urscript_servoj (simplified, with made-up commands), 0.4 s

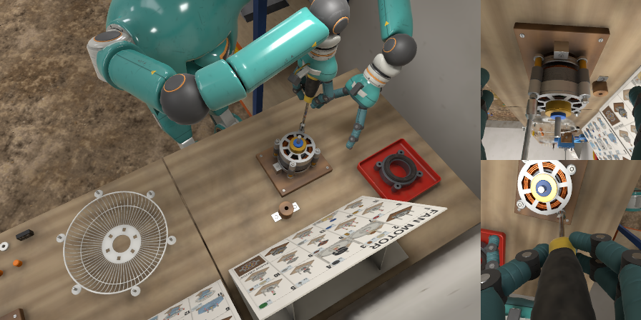R joints 133 34 -69 79 108 -103 -103, 474 48 253, 0 1 -100, -100 -3 0, 15, tips 0 -17 145, 12 15 146, -12 16 146. L joints 119 70 -90 92 -45 65 23, 527 108 134, -13 -56 -82, 97 -24 1, 126, tips 0 75 146, 12 -74 147, -12 -74 147. Torso joints 387. Base. Camera 762 -419 930, -36 30 -88, 68 73 -3
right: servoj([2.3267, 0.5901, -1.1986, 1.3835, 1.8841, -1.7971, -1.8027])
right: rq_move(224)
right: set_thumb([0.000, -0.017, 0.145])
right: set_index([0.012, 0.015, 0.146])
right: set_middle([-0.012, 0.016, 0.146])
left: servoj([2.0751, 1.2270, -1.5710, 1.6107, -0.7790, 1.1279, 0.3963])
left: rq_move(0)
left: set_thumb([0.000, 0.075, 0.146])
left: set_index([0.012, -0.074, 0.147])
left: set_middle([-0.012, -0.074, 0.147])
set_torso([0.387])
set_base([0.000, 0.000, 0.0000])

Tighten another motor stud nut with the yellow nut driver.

right: servoj([2.3248, 0.5935, -1.1878, 1.3965, 1.8784, -1.8020, -2.3475])
right: rq_move(254)
right: set_thumb([0.000, 0.003, 0.136])
right: set_index([0.012, -0.001, 0.139])
right: set_middle([-0.012, 0.002, 0.141])
left: servoj([2.0768, 1.2280, -1.5707, 1.6118, -0.7790, 1.1286, 0.3975])
left: set_thumb([0.000, 0.076, 0.146])
left: set_index([0.012, -0.073, 0.146])
left: set_middle([-0.012, -0.073, 0.147])
set_base([0.000, 0.000, -0.0001])
